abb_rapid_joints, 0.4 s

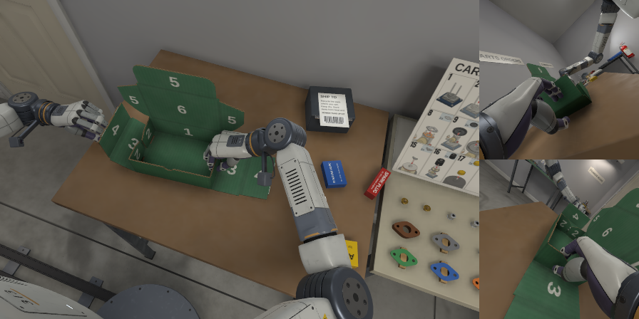R joints 49 39 -51 86 106 -75 -66, 515 -113 828, -8 25 -96, -11 96 26, 0, tips 16 43 124, 24 54 126, 9 55 125, -10 43 56, -22 42 50. L joints 28 56 -45 85 158 -65 -105, 483 192 854, 9 -81 -58, -6 58 -82, 43, tips 15 -18 124, 24 -76 125, 6 -76 126, -10 -41 66, -21 -39 59. Torso joints 632. Camera 189 -283 1513, 47 16 -87, 34 -94 1
T_ROB_R: MoveAbsJ [48.8,38.9,-51.1,85.8,106.4,-75.0,-65.5], vmax, fine, tool0;
T_ROB_R: g_MoveTo 0.0;
T_ROB_R: Set_thumb [16.1,42.5,124.3];
T_ROB_R: Set_index [24.1,54.5,126.0];
T_ROB_R: Set_middle [9.0,54.6,125.2];
T_ROB_R: Set_ring [-10.3,43.1,56.1];
T_ROB_R: Set_little [-22.0,42.2,50.5];
T_ROB_L: MoveAbsJ [28.1,55.9,-44.8,85.5,158.4,-65.2,-104.7], vmax, fine, tool0;
T_ROB_L: g_MoveTo 43.1;
T_ROB_L: Set_thumb [15.3,-17.9,123.9];
T_ROB_L: Set_index [23.7,-75.8,125.2];
T_ROB_L: Set_middle [6.0,-76.3,125.5];
T_ROB_L: Set_ring [-10.1,-40.5,66.0];
T_ROB_L: Set_little [-21.3,-39.0,59.2];
Set_torso [632.5];

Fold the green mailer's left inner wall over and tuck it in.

T_ROB_R: MoveAbsJ [48.5,38.5,-51.5,84.6,106.4,-75.4,-65.8], vmax, fine, tool0;
T_ROB_R: Set_thumb [14.0,66.7,113.2];
T_ROB_R: Set_index [20.7,41.6,121.1];
T_ROB_R: Set_middle [5.2,37.4,114.4];
T_ROB_R: Set_ring [-10.7,42.5,55.8];
T_ROB_R: Set_little [-21.6,41.9,51.0];
T_ROB_L: MoveAbsJ [27.5,50.6,-40.9,91.6,146.8,-57.8,-94.8], vmax, fine, tool0;
T_ROB_L: g_MoveTo 43.0;
T_ROB_L: Set_thumb [15.4,-18.1,123.9];
T_ROB_L: Set_index [23.6,-76.2,125.6];
T_ROB_L: Set_ring [-10.2,-40.3,65.8];
T_ROB_L: Set_little [-20.9,-39.0,59.2];
